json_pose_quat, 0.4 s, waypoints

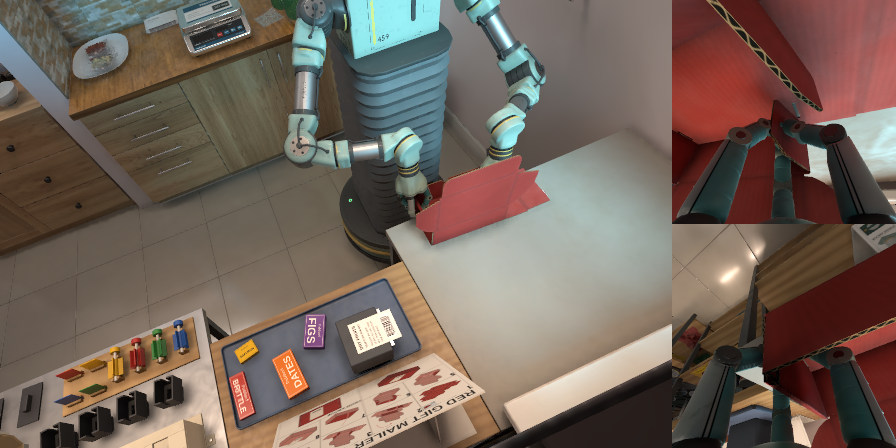R 477 -114 808, 29 1 -96, 82 51 26, 4, tips 0 -10 142, 11 8 143, -6 -1 139. L 545 103 823, 29 -14 -95, -13 97 -18, 0, tips 0 7 144, 5 -6 146, -5 -5 146. Base. Camera 1108 -426 1802, -57 6 -82, 32 93 -16
{"right": {"position": [0.477, -0.114, 0.808], "rotation": [0.128, 0.487, 0.861, 0.076], "gripper": 0.004, "thumb": [0.000, -0.010, 0.142], "index": [0.011, 0.008, 0.143], "middle": [-0.006, -0.001, 0.139]}, "left": {"position": [0.545, 0.103, 0.823], "rotation": [0.142, -0.079, 0.983, -0.082], "gripper": 0.000, "thumb": [0.000, 0.007, 0.144], "index": [0.005, -0.006, 0.146], "middle": [-0.005, -0.005, 0.146]}, "base": [0.000, 0.000, 0.000]}

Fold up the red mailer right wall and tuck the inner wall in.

{"right": {"position": [0.476, -0.113, 0.805], "rotation": [0.127, 0.488, 0.860, 0.075], "gripper": 0.006, "thumb": [0.000, 0.005, 0.132], "index": [-0.012, -0.007, 0.125], "middle": [0.013, -0.007, 0.125]}, "left": {"position": [0.541, 0.123, 0.825], "rotation": [0.150, 0.089, 0.981, -0.089], "gripper": 0.003, "thumb": [0.000, 0.010, 0.144], "index": [0.007, -0.008, 0.146], "middle": [-0.008, -0.007, 0.146]}}
